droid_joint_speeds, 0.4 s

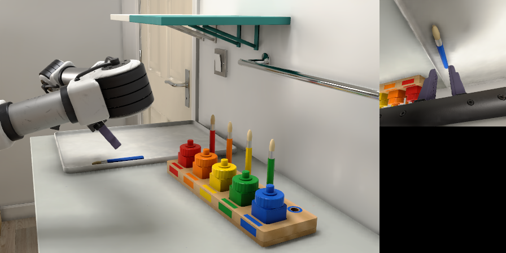R joints 22 105 -84 132 -109 98 -72, 619 250 66, 59 -1 -80, 0 100 -2, 24. Torso joints 592. Base. Camera 414 -840 402, 35 90 -26, 93 -36 1

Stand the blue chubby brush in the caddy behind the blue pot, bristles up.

[-0.03, -0.01, -0.04, 0.00, -0.02, 0.01, 0.04, 0.78, 0.000, 0.000, 0.000, 0.000]
